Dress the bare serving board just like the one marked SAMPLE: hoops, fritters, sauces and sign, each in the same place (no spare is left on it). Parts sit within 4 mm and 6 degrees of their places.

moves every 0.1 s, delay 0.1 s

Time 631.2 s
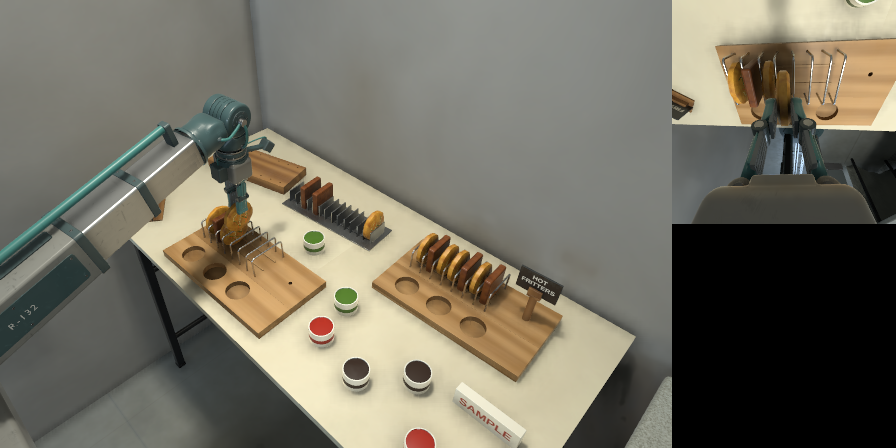C540 R447672473496600504572506431017e435621451

hold
R500507500
R499514500
R499520500
R500523500
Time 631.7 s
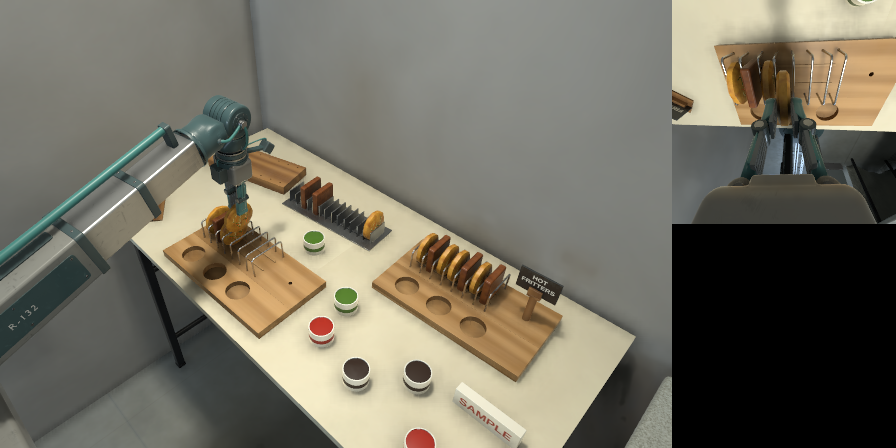C540 R447674473496600504572506431017e435622451

R500527500
R500531500
R500529500
R500524500
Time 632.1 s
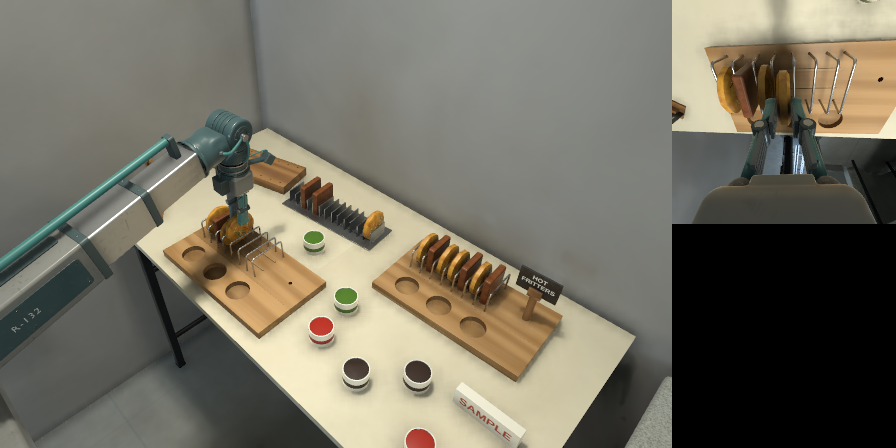C540 R447682473496600504572506431017e435629451

R500515500
hold
hold
hold
